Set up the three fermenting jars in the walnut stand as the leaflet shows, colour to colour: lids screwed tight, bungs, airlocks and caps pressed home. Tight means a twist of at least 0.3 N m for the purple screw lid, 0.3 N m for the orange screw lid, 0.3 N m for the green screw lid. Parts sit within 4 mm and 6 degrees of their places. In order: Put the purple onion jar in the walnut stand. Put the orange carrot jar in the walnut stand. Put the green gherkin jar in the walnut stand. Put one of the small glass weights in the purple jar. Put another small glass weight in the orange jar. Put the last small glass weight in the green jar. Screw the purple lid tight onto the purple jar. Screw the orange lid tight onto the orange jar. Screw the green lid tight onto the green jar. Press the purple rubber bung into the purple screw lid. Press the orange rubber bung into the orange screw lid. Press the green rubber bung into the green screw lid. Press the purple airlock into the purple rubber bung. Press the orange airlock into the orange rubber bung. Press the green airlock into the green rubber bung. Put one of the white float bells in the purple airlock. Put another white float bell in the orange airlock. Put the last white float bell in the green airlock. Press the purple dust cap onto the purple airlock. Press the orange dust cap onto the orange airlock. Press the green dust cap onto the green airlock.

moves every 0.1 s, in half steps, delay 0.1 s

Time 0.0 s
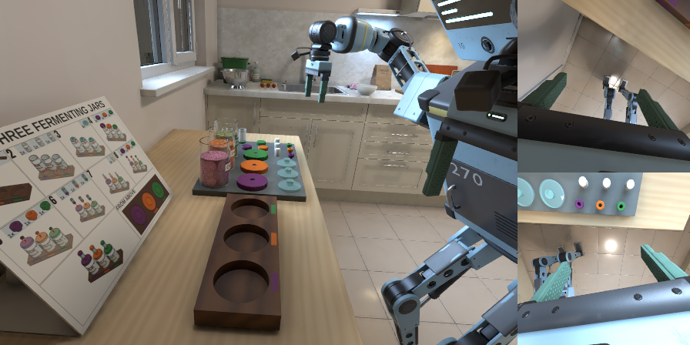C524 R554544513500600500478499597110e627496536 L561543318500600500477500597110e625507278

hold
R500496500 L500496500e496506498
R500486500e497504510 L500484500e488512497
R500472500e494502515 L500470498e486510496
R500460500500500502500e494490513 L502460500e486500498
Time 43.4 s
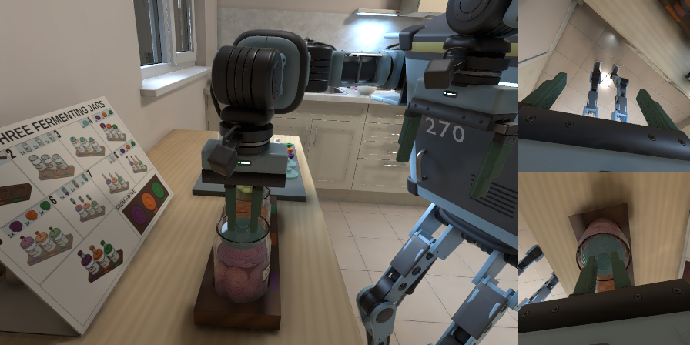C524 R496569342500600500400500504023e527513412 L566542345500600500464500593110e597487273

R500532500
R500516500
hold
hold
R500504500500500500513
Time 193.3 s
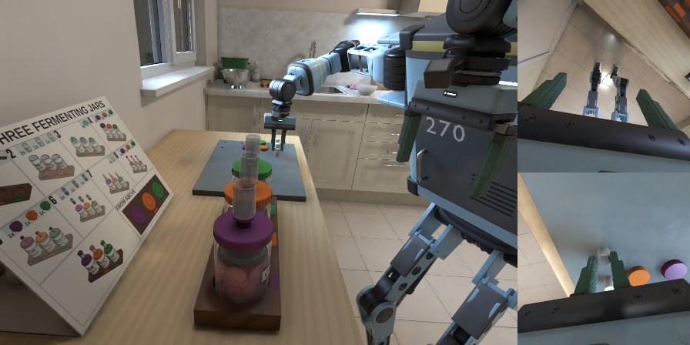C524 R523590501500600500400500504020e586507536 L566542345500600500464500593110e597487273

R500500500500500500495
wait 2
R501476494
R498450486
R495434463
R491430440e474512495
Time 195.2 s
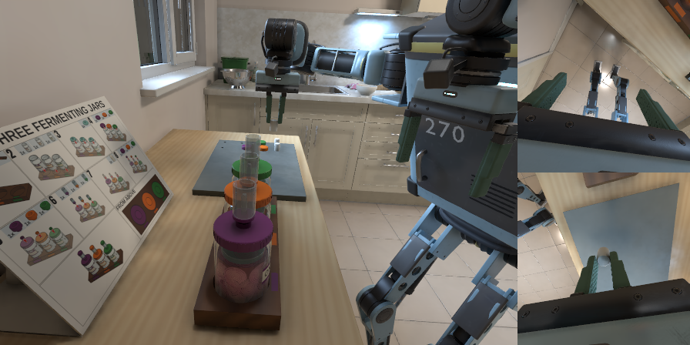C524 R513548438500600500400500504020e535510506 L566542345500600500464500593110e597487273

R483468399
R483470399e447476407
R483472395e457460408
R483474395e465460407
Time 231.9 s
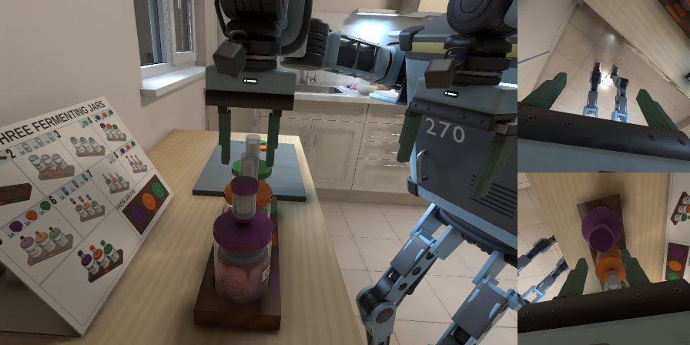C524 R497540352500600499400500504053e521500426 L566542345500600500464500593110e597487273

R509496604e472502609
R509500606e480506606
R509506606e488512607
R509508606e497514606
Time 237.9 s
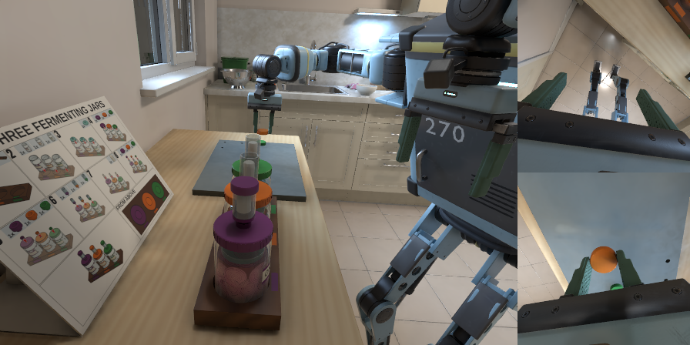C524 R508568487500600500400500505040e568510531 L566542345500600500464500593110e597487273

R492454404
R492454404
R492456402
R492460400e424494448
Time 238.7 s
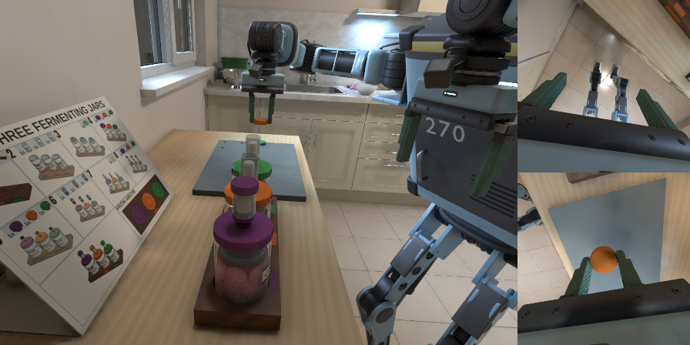C524 R503549440500600500400500505040e536510508 L566542345500600500464500593110e597487273

R491474398e440484418
R491476396
R491478394
R491482394
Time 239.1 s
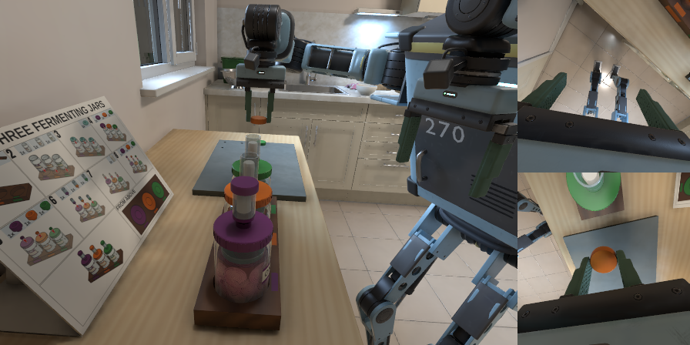C524 R502544420501600500400501504040e523507488 L566542345500600500464500593110e597487273

R491486396
R491490396
R491494392e480484401
R491500392
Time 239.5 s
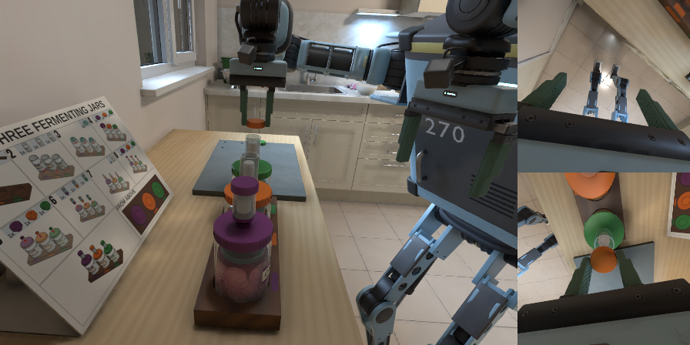C524 R500541396501600500400501505040e517504465 L566542345500600500464500593110e597487273

R491504398
R490508406
R491508424
R495508445
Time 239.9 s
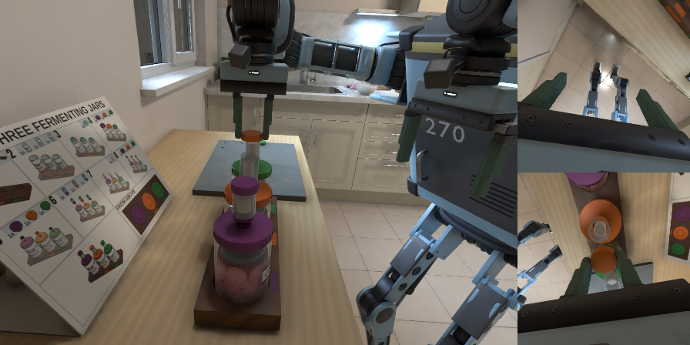C524 R498542375501600500400501504040e517503445 L566542345500600500464500593110e597487273

R498506471
hold
hold
hold
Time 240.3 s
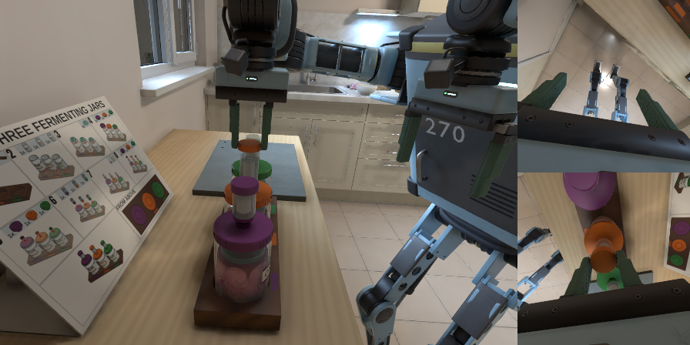C524 R497543369500600500400500505040e517504442 L566542345500600500464500593110e597487273

R502508502
R501514506
R501512506
R500508502
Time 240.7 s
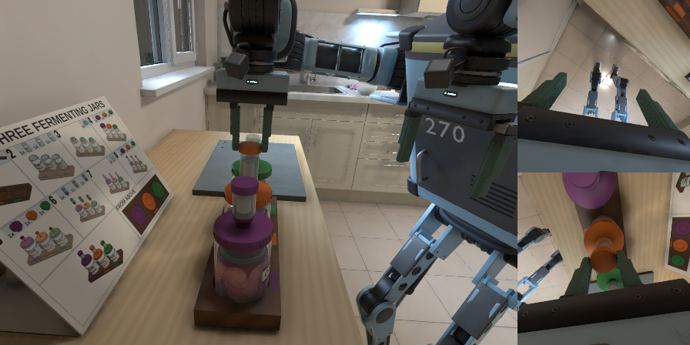C524 R497545370500600500400500504040e517505443 L566542345500600500464500593110e597487273

hold
hold
hold
hold
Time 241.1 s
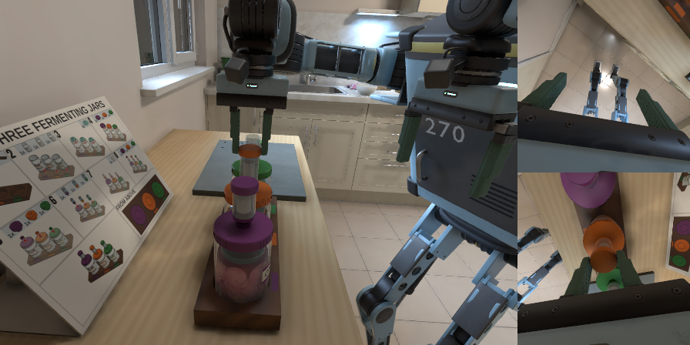C524 R497546370500600500400500504040e517505443 L566542345500600500464500593110e597487273

R500500502
R500502502
R500508502
R500512500
R500510500
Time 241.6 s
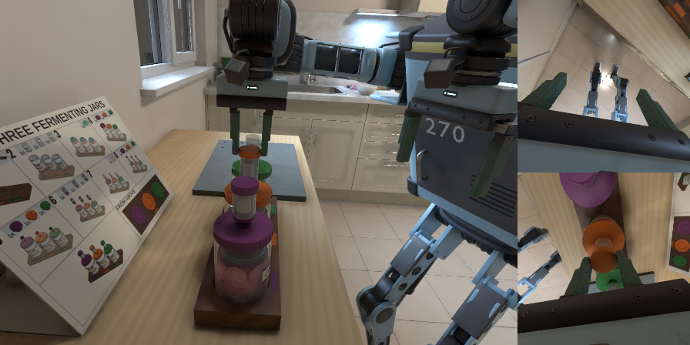C524 R497546370500600499400500504040e517506443 L566542345500600500464500593110e597487273

hold
hold
hold
R500506500
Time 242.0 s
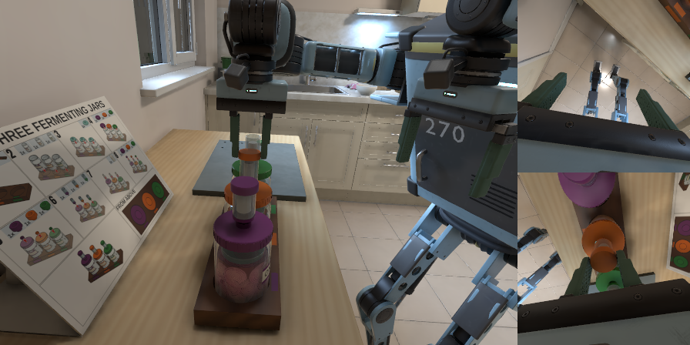C524 R497548370500600500400500505040e517506443 L566542345500600500464500593110e597487273

R500514500
R500518500e499502504
R500522500
hold
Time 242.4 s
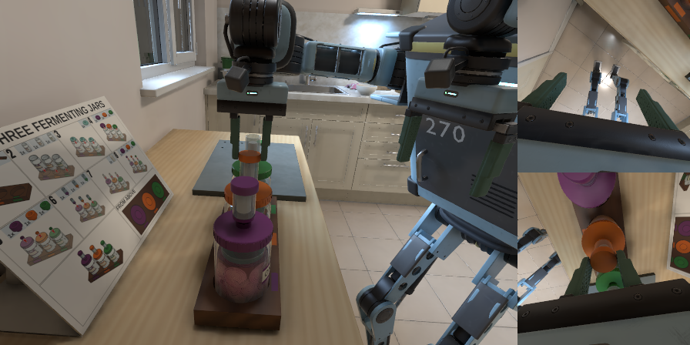C524 R498549370500600499400500504040e517506444 L567542345500600500464500593110e597487273

hold
R498514500
R500508500
R500502500
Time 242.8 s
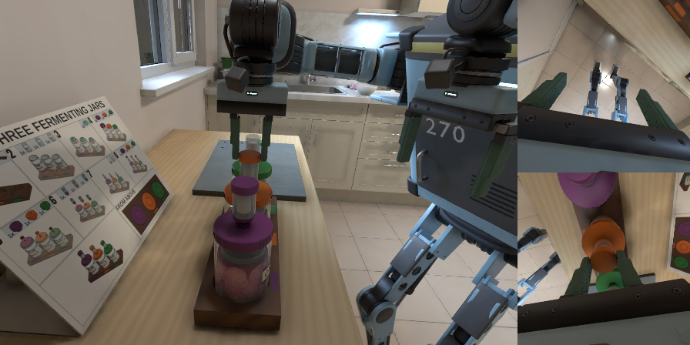C524 R497549370500600500400500504040e517506443 L567542345500600500464500593110e597488273

R500498500
hold
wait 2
R500498500500500500513
hold
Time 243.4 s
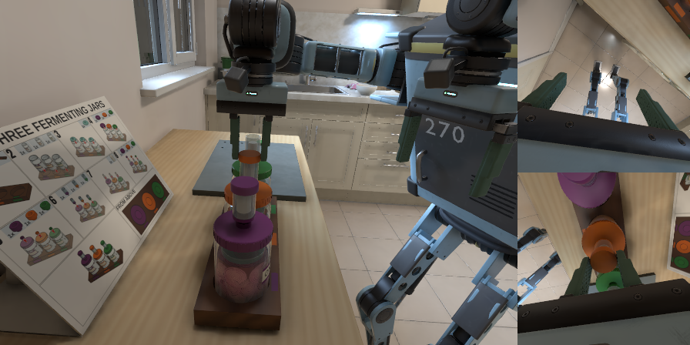C524 R497548370500600500400500504039e517506443 L566542345500600500464500593110e597487273

hold
hold
R500498500
R500484502
R499470506
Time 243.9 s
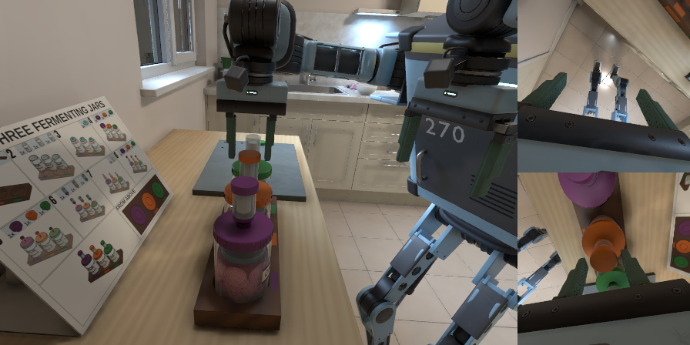C524 R497548370500600500400500504052e517505443 L566542345500600500464500593110e597487273

R501468524
R504476547
R505486575
R506496594e501502591
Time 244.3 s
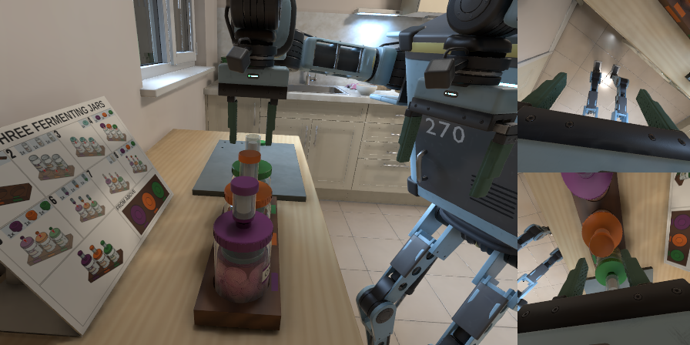C524 R498541378500600500400500504052e516504453 L566542345500600500464500593110e597487273

R507504602e507504602
R507508604
R507512604
R507516602
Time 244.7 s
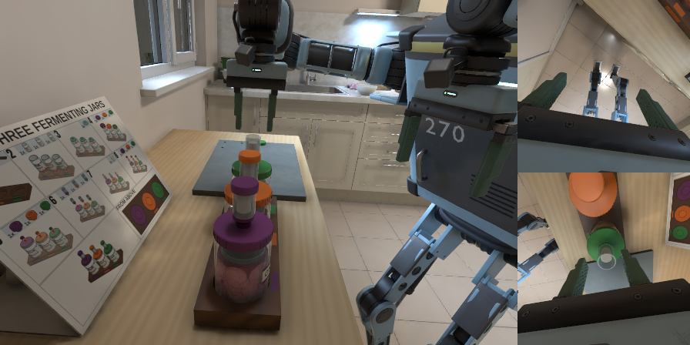C524 R500542400500600499400500504052e519506475 L566542345500600500464500593110e597487273

R505518601
R505520601
R507522602e545508588
R508524600e553504589
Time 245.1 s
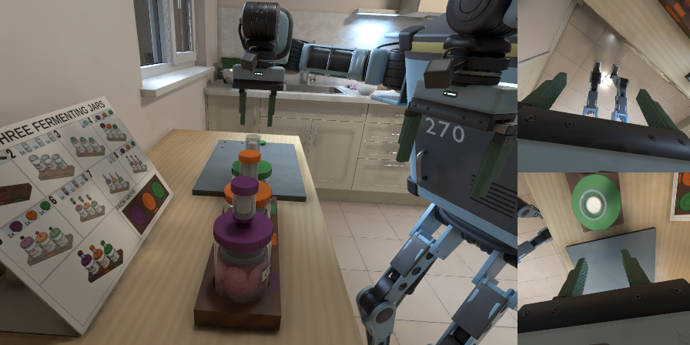C524 R501546423500600499400500504052e527509496 L566542345500600500464500593110e597487273

R508524600
R508526600
R506528599
R506528599
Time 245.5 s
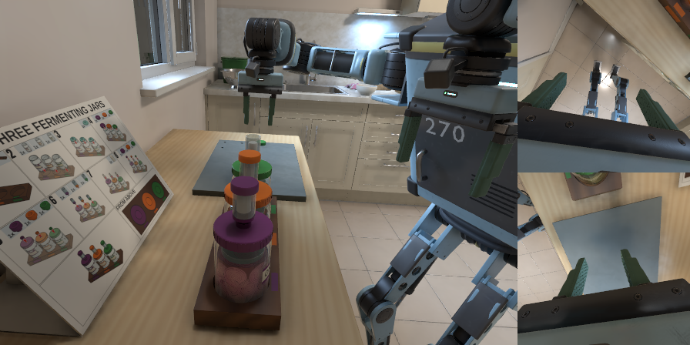C524 R503552445500600500400500504052e541511513 L566542345500600500464500593110e597487273

R506530598
R506532598
R506532598
R506534598
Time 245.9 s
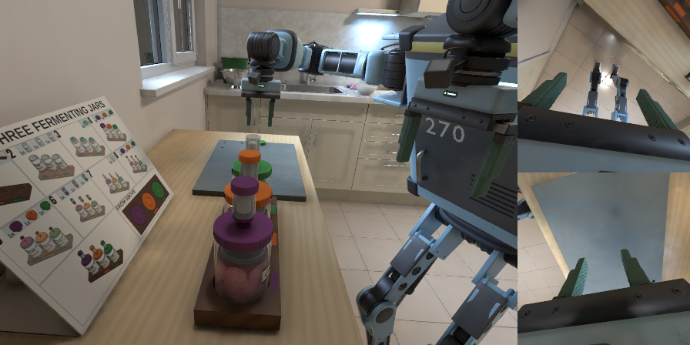C524 R504559467500600500400500504052e557511525 L566542345500600500464500593110e597487273

R508536598
R506536598
R506536596
R506538596e554498521
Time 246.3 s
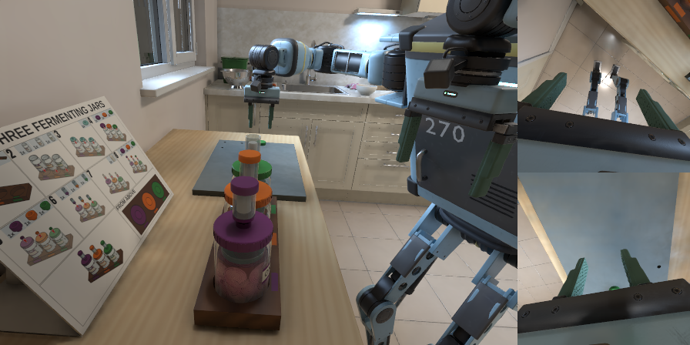C524 R506566489500600500400500504052e571509532 L566542345500600500464500593110e597487273

R506540594
R504542593
R506544594
R507544592
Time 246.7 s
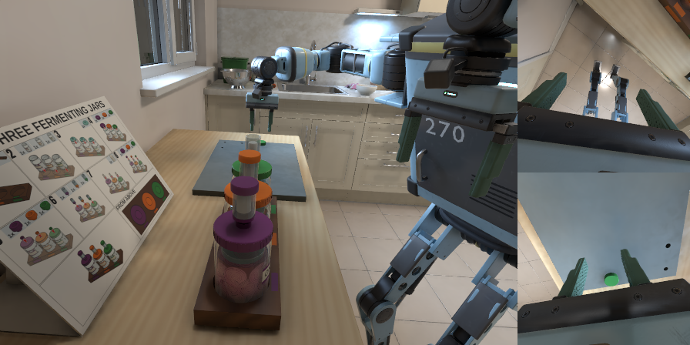C524 R507576510500600500400500504052e580509535 L566542345500600500464500593110e597487273

R505542585
R504538579
R502532565
R502526549
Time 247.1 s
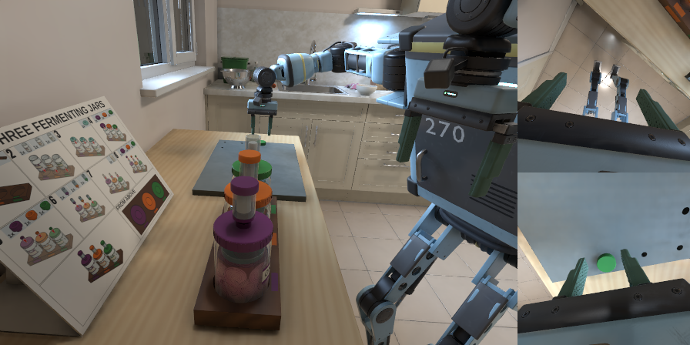C524 R509584528500600500400500504052e582508535 L566542345500600500464500593110e597487273

R503514527
R501504508
hold
hold
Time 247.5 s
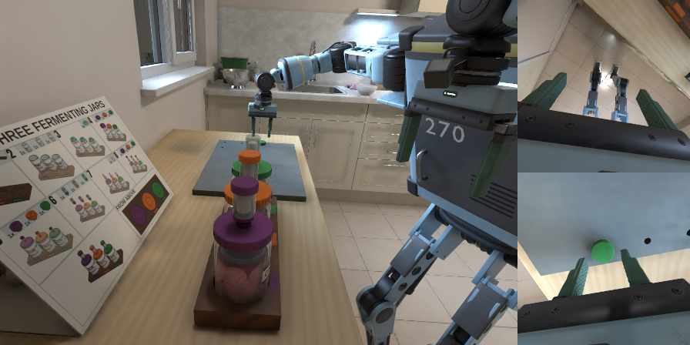C524 R509587533500600500400500504052e582508535 L566542345500600500464500593110e597487273

R500518500
R500534500e492512499
R500538498
R498530500
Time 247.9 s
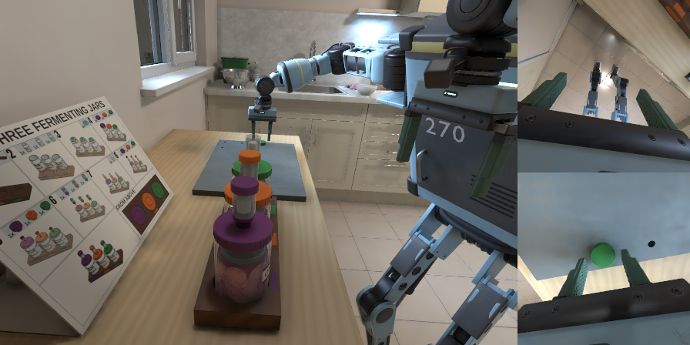C524 R509593533500600500400500504052e580510535 L566542345500600500464500593110e597487273

R500518500
hold
hold
R500500500500500500460
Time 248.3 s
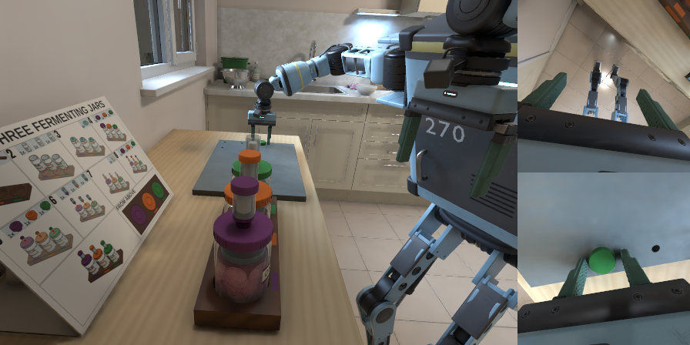C524 R509595533500600500400500504052e579510535 L566542345500600500464500593110e597487273

R500500500500500500460
R500500500500500500460
R500500500500500500490
R500500500500500500490
R500500500500500500490
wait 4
R501478496
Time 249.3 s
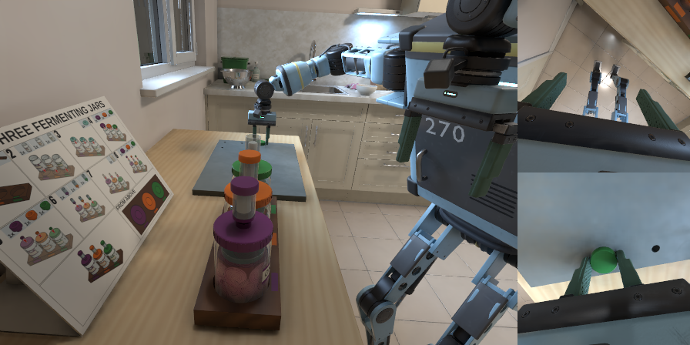C524 R509595533500600500400500504040e579510535 L566542345500600500464500593110e597487273

R500454486
R499438464
R498432439
R494436423
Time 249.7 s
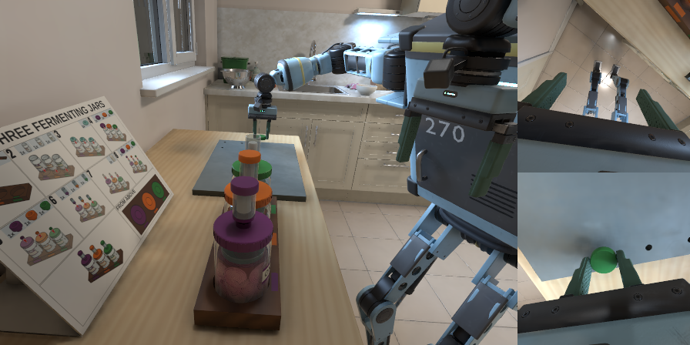C524 R509585527500600500400500505040e582508535 L566542345500600500464500593110e597487273

R493442414
R493448408
R494452406
R494456404
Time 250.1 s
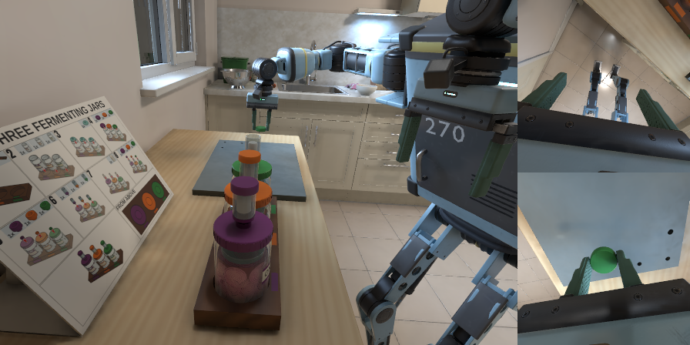C524 R507572508500600501400500505040e578508534 L566542345500600500464500593110e597487273

R494458402
R494462402
R492464402
R492464402
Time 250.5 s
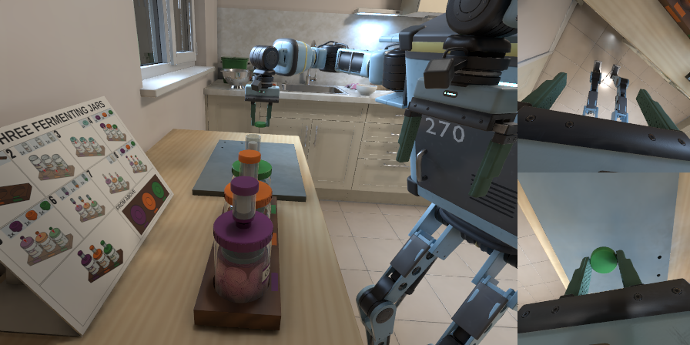C524 R505563486500600500400500505040e566510530 L566542345500600500464500593110e597487273

R492464400
R492466400
R492468400e425498452
R492470400
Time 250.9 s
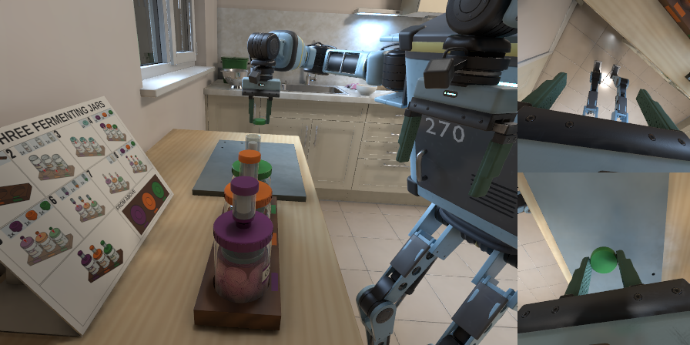C524 R504555464500600500400500505040e550511521 L566542345500600500464500593110e597487273

R493470398
R493474398
R493474398
R493474398
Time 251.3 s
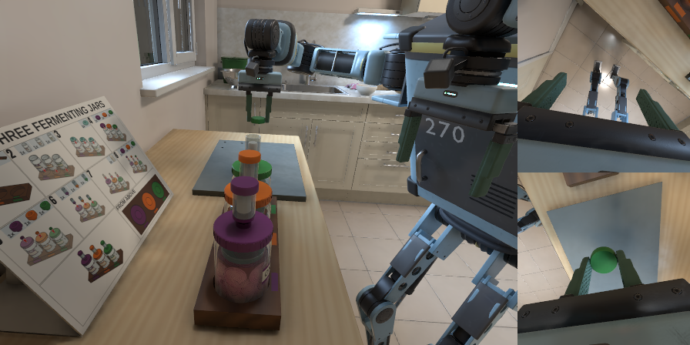C524 R502549442500600500400500505040e534510506 L566542345500600500464500593110e597487273

R493476398e444486418
R493478396e450482415
R493480396
R492486400
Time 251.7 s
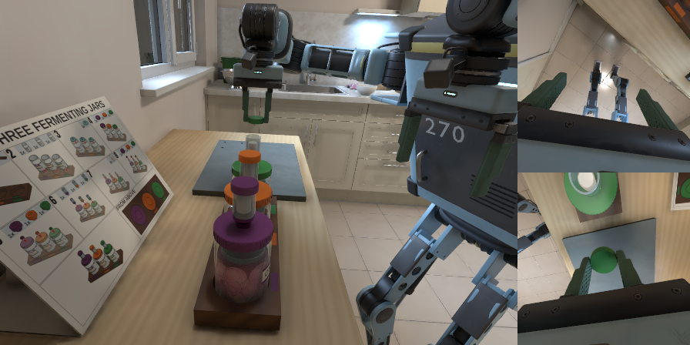C524 R500544419501600500400501505040e523507486 L566542345500600500464500593110e597487273

R494492406
R495498425
R497502445
R497504473
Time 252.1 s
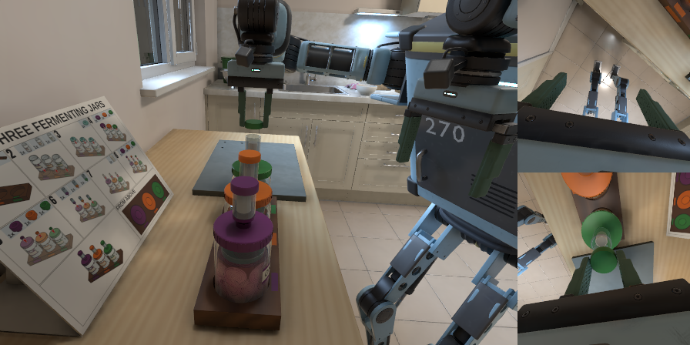C524 R499542400501600500400501505040e518506471 L566542345500600500464500593110e597487273

R499502492
R500500500
hold
hold
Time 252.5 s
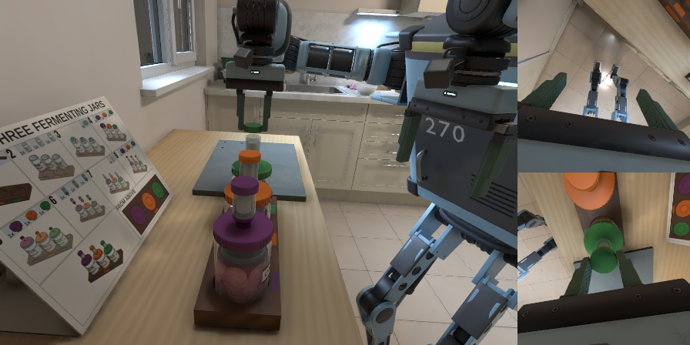C524 R499543398500600500400500505040e518506470 L566542345500600500464500593110e597487273

R501508504
R503514508
R501512506
R500508502
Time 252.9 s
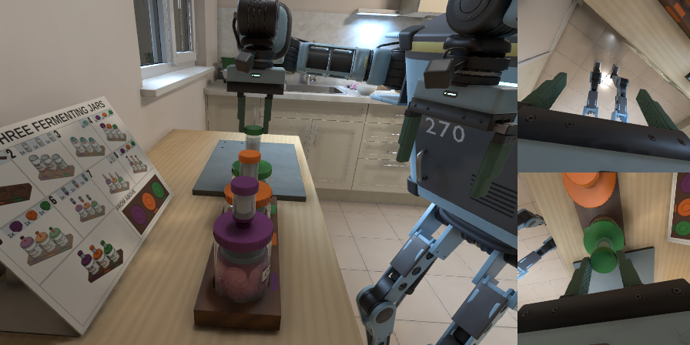C524 R499545399500600500400500504040e518508471 L566542345500600500464500593110e597487273

hold
hold
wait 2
R498504500
R498508500
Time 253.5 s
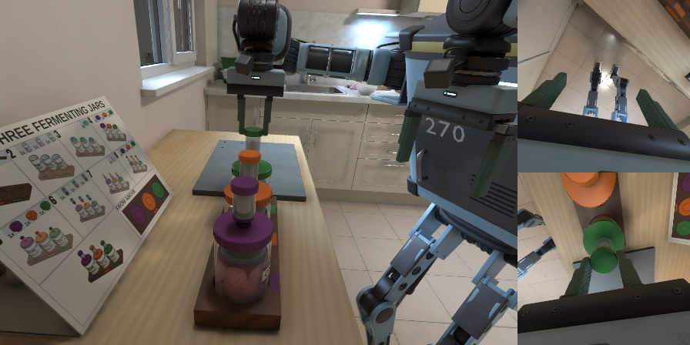C524 R499545399500600500400500504040e518508471 L566542345500600500464500593110e597487273

R500512500
hold
R500504500
hold
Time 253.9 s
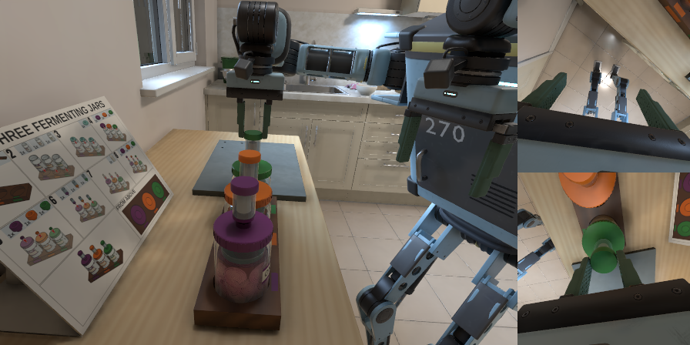C524 R499547399500600500400500505040e518509471 L566542345500600500464500593110e597487273

hold
R500506500
R502514500
R502518500
R500520500e501502506
